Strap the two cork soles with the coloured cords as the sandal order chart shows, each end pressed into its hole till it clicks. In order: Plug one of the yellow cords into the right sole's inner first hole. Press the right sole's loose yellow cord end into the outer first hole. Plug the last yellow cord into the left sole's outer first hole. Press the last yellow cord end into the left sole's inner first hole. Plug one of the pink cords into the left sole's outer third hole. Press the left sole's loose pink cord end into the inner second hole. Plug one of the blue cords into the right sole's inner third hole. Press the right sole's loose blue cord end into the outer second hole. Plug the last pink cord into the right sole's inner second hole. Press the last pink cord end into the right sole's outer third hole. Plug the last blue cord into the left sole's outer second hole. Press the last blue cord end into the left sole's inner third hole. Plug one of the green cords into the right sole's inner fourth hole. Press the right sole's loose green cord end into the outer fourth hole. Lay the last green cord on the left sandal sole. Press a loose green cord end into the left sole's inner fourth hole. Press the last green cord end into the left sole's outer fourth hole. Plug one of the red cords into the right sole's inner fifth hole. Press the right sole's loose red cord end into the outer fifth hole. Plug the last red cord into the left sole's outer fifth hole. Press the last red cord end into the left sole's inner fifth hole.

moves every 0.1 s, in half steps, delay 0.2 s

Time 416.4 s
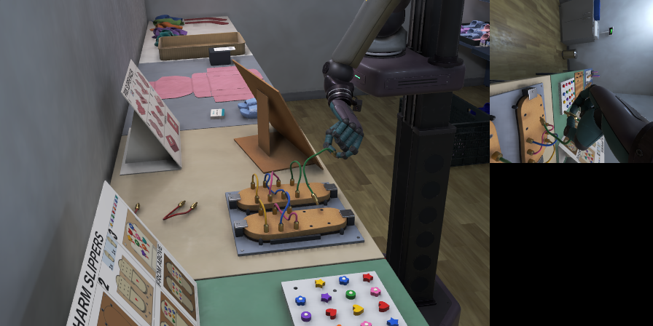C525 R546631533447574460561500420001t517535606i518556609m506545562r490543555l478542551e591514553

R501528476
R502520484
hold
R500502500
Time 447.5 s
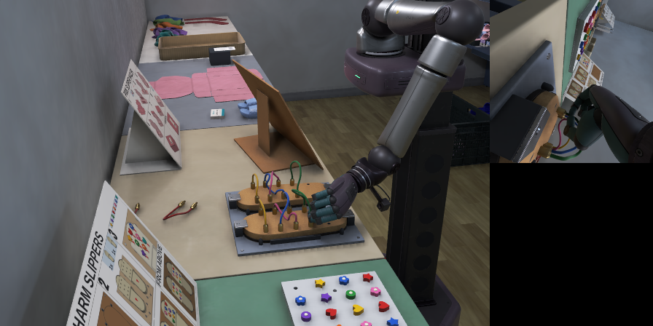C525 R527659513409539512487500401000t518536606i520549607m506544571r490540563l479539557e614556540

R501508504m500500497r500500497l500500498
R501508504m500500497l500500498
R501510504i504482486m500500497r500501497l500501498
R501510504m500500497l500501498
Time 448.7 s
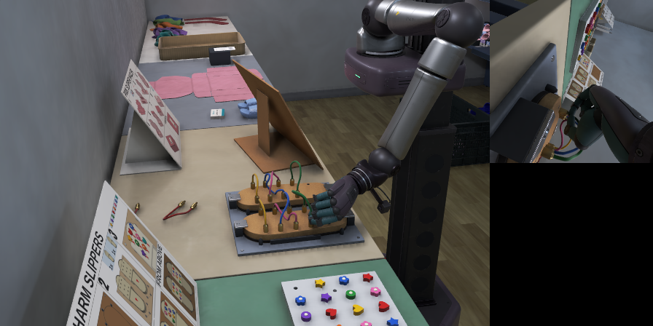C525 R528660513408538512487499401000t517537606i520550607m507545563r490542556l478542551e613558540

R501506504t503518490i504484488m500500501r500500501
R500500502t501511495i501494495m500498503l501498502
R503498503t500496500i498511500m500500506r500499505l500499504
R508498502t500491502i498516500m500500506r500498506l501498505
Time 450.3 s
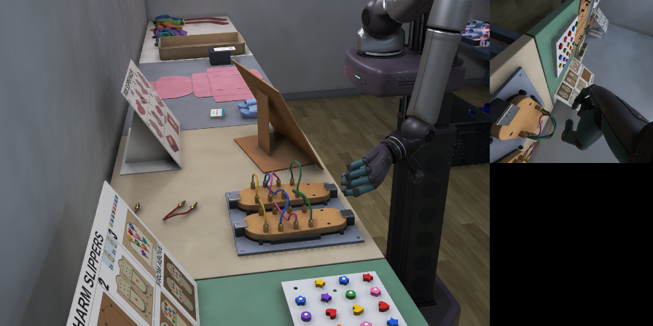C525 R547642514409539512487500401012t517528607i517566608m507544574r490540566l479539559e613532545

hold
hold
R498500502
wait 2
B496501500
B486504500
B471507500
B456510500
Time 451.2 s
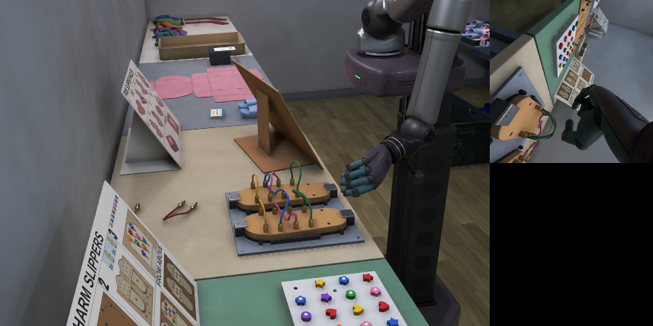C525 R547642514409539512487500401012t517528607i517566608m507544574r490540566l479539559e614533545

B447513500
B443514500
B446513500
B454511500
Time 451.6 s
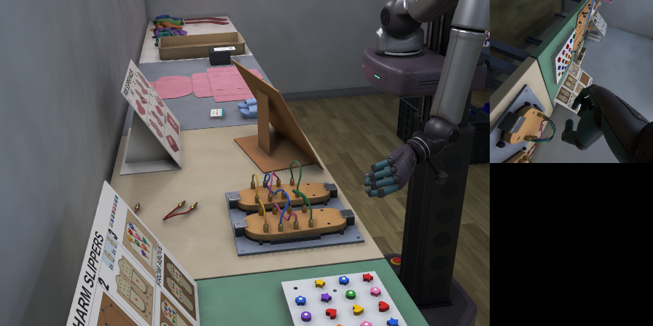C525 R567642512409539512487500401012t517528607i517566608m507544574r490540566l479539559e636533543

B466508500
B481504500
B498502500
B513502501
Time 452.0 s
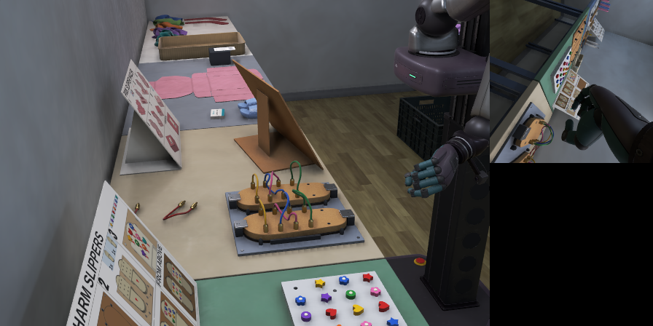C525 R586642510409539512487500401012t517528607i517566608m507544574r490540566l479539559e651533541

B526503501
B538504500
B549506500
B557508501
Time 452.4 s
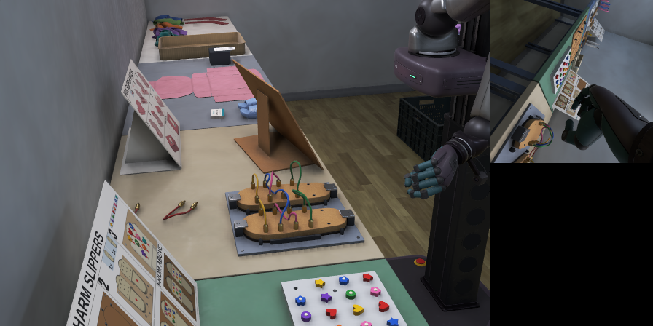C525 R579642508409539512487500401012t517528607i517566608m507544574r490540566l479539559e642533539

B562508501
B564508500
B564508500
B560508501
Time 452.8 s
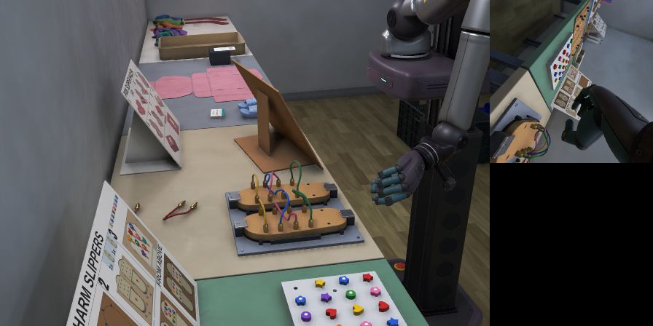C525 R558642503409539512487500401012t517528607i517566608m507544574r490540566l479539559e624533534

B553507501
B544506501
B533504500
B520503500
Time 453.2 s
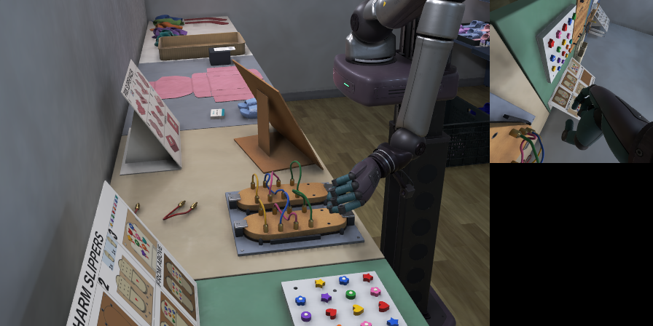C525 R531642495409539512487500401012t517528607i517566608m507544574r490540566l479539559e595533526

hold
hold
hold
hold
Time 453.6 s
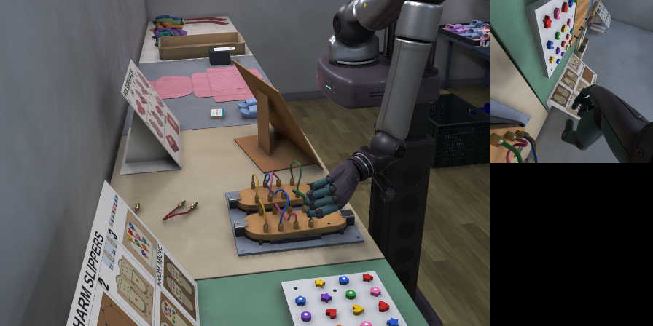C525 R524642493409539512487500401012t517528607i517566608m507544574r490540566l479539559e591532525

hold
hold
hold
hold
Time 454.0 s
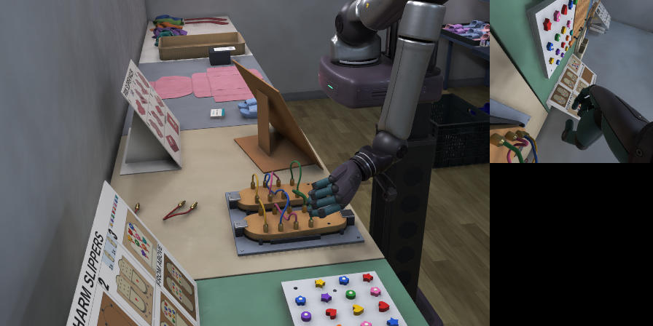C525 R525642493409539512487500401012t517528607i517566608m507544574r490540566l479539559e591533525

R497486512518494484500
R491474522534490467500
R471468536547484456500
R450476548551478450500
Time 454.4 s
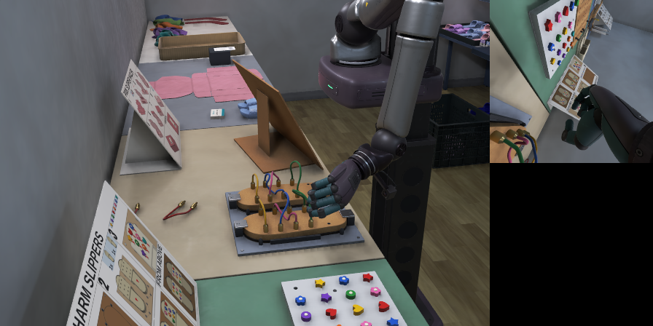C525 R525641494411545513490509401012t517528607i517566608m507544574r490540566l479539559e587526527

R429486557551472450500
R415494562551470450500
R405500570550466452500
R397504572548464454500
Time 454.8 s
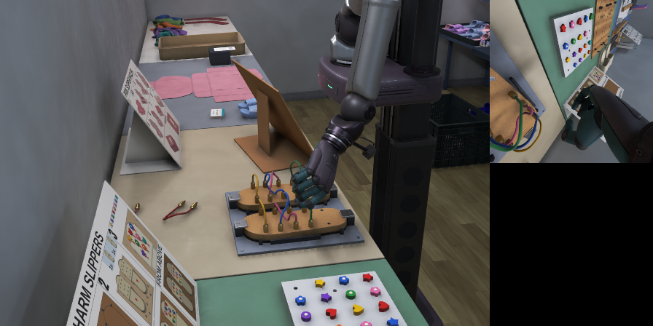C525 R515639503424563517511538408012t517528607i517566608m507544574r490540566l479539559e568509536

R390508575544460453500
R386512576542458452500
R381514577540458454500e338524577
R383518577537458455500e361544560
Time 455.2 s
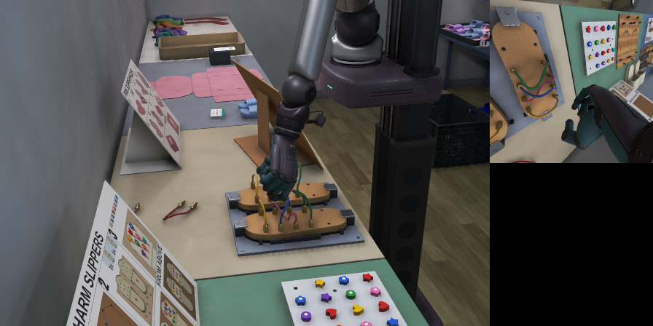C525 R501640513437575521538553424012t517528607i517566608m507544574r490540566l479539559e547504545

R386522576533460454500e378562545
R390526575531462454500
R392530575530464452500
R396534574528466451500
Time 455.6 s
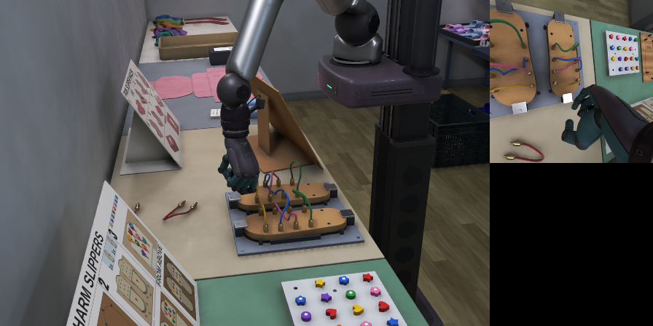C525 R481644526453584525568553449012t517528607i517566608m507544574r490540566l479539559e522510557

R403538572527470453500
R412542568526474453500
R428548561523480454500
R444550553520484458500
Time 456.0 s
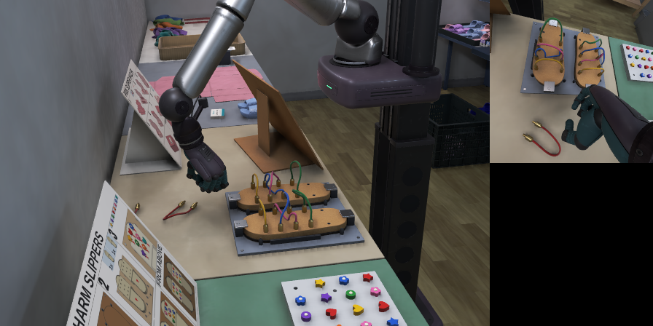C525 R463651539474591533590535474012t517528607i517566608m507544574r490540566l479539559e501533561

R467538535513490470500
hold
hold
hold
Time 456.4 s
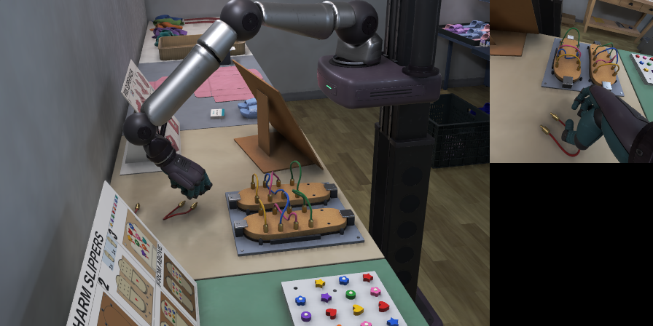C525 R456658546490591539597518483012t517528607i517566608m507544574r490540566l479539559e494555563

hold
R501500502
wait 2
R505498503
hold
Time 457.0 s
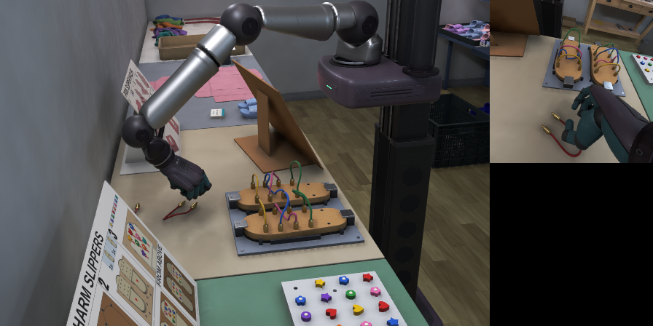C525 R456659546490591540597518484012t517528607i517566608m507544574r490540566l479539559e494556563

hold
hold
R502526517
R500554533
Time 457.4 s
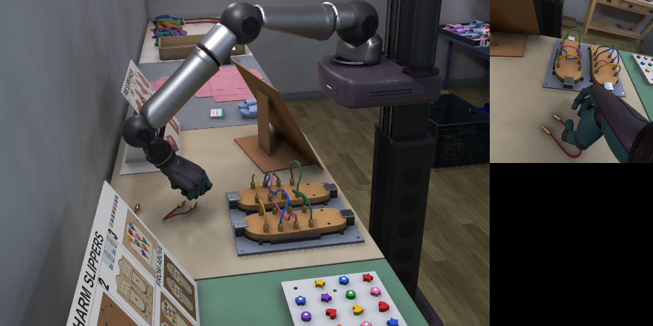C525 R456658546490591540597518484012t517528607i517566608m507544574r490540566l479539559e494555562

R503574542
R504572536
R507558524
R507546516
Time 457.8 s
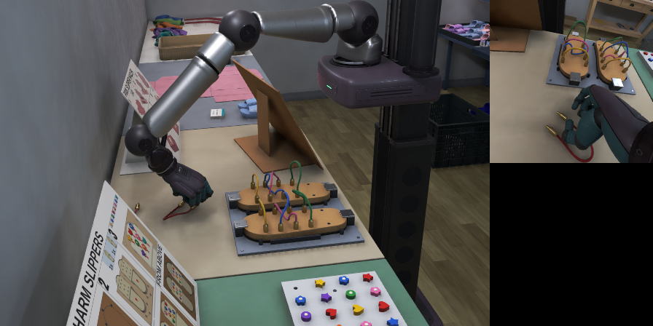C525 R456667551490591540597517484012t517528607i517566608m507544574r490540566l479539559e493560564

R504532509
R503522505
R501512502
hold
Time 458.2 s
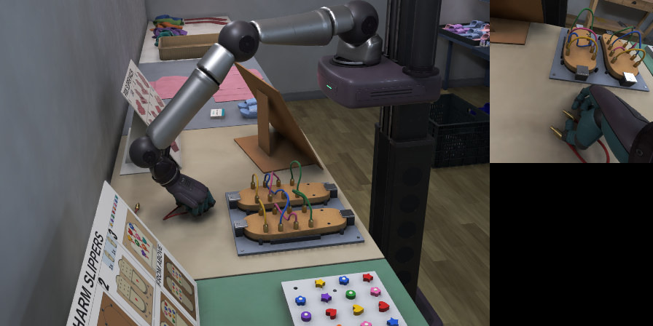C525 R457675553490591540597517484012t517528607i518566607m507544574r490540566l479539559e492567565

Rt500505500i500497502
Ri500497502
hold
Ri500496501
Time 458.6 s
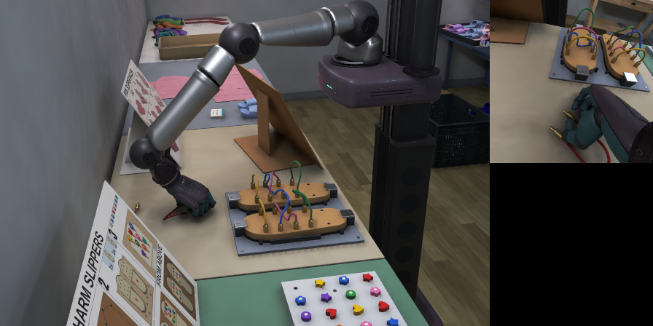C525 R457675553491591539597517484009t517530607i518564607m507544574r490540566l479539559e492567565

Rt500502500
Ri500496501
Rt500502500i500496501
Rt500498500
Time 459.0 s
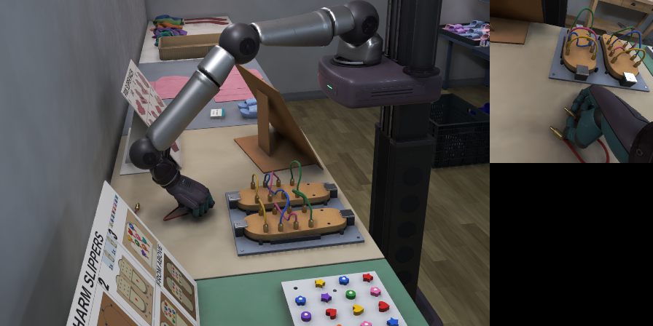C525 R457675553491591539597517484003t517534607i518560607m507544574r490540566l479539559e492568565

Rt500502498i500498499
Rt501509495i501494496m500500498r500500497l500500498
Rt502516491i502489493m500500497
Rt502515492i502488493m500500497r500500497l501500497
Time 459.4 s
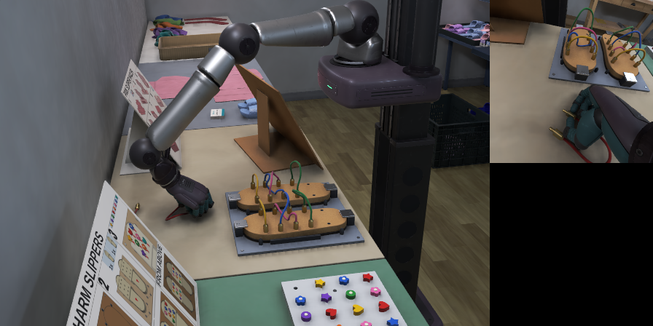C525 R457675553491591539597517484002t517534606i519558607m507544574r490540566l479539559e492568565

Rt502515492i503486493m500500497r500500497
Rm500500497l501501498
Rm500500497r500500497l500500498
Rm500500497r500500497l500500498
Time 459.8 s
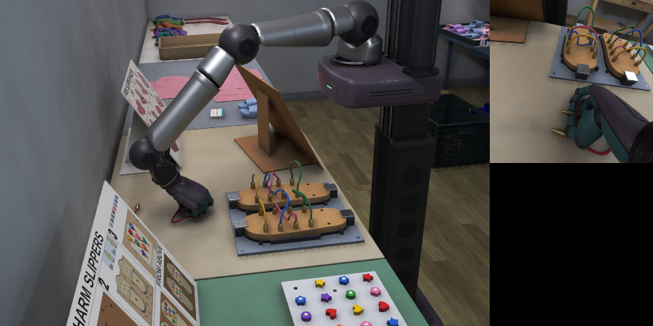C525 R457675554491591540597517484000t517537605i520557607m507544569r490540562l479540556e492567565

hold
Ri503487491m500500497r500501497l500501498
hold
R502502500m500500497l500501498
R502496500
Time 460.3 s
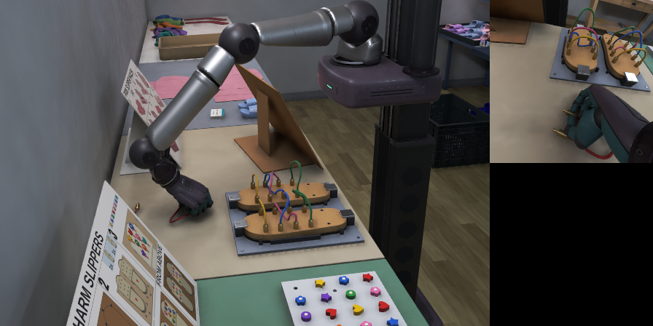C525 R457675554491591540597517484000t517537605i519557607m507544566r490540558l478540553e492568565

R502486500i503486491m500501498r500501499l500501499
R502474499
R505448505500502500500t502512494i503487492r500501499l500501499e503450497
R508420516498504500500t502507497i502491495r500501499
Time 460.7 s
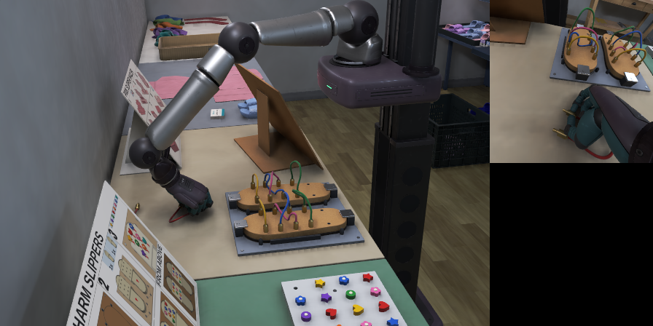C525 R457675553490591539597517484000t517537605i519557607m507544563r490541557l478541551e492565565

R516390526t501504498i501494496
R526366529497506497500r499502499
R539352526497506495500
R549346520497506495500t501507497i501492496
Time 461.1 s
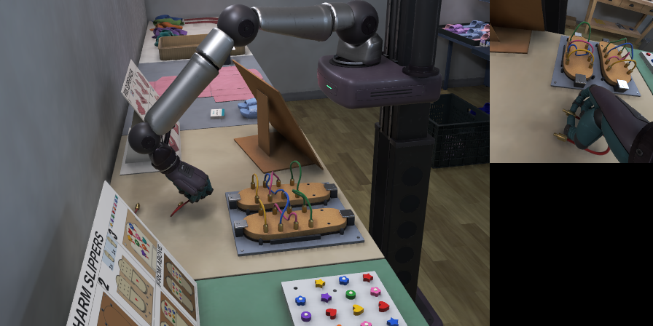C525 R458661556491592539597517482000t518536606i518557607m507545563r490542556l478542551e493548567

R556348515497504495500t502509496i502491495e550362522
R564350509t501511495i502490493
R573354505t502512494i503488492
R580356502t502514493i503487491
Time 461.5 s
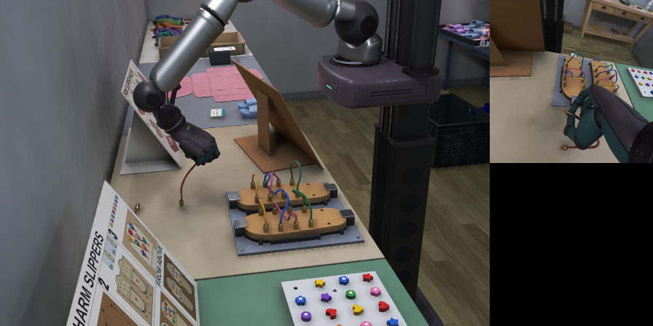C525 R465639559493593537597515479000t518536605i519557607m507545563r489543555l478542550e498529571

R588360502500498498500i503486490
R595366500t502515492i503485490
R603374500502496500500
R613382500504496501500
